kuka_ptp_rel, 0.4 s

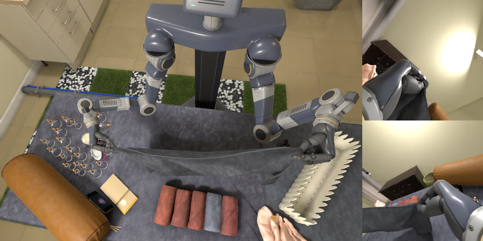R joints 42 35 19 82 63 -104 8, 483 -395 294, 27 88 -40, 96 -30 -1, 0, tips 15 36 125, 17 50 125, 6 45 63, -10 43 56, -22 42 51. L joints 24 56 25 111 58 -102 63, 487 285 574, 46 -89 -6, -89 -46 -2, 0, tips 11 -46 123, 21 -47 124, 6 -45 63, -10 -43 56, -22 -42 51. Torso joints 480. Camera 653 18 1135, -38 -13 -92, -16 99 -7

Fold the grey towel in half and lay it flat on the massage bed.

R: PTP_REL {A1 1.45, A2 8.56, A3 -1.39, A4 1.68, A5 -3.02, A6 -2.37, A7 6.96}
L: PTP_REL {A1 7.23, A2 -10.04, A3 -2.54, A4 -6.10, A5 5.96, A6 0.75, A7 -16.25}
